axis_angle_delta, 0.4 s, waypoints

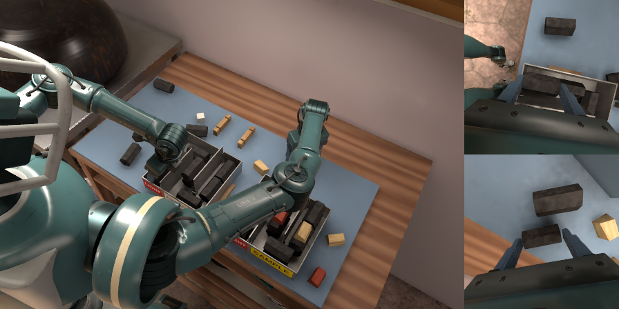R 582 -433 46, 0 0 -100, -56 83 0, 81. L 377 -46 89, 10 36 -93, 96 -27 0, 70. Base. Camera -118 -409 944, 57 17 -80, 30 -95 1

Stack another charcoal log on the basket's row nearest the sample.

right position: 0.0 0.0 -0.2; rotation: 0.02 -0.33 0.95 0.6; gripper: 6.6
left position: 0.0 0.0 -0.2; rotation: -0.38 0.16 -0.91 0.8; gripper: 8.5
base: 0.0 0.0 0.0
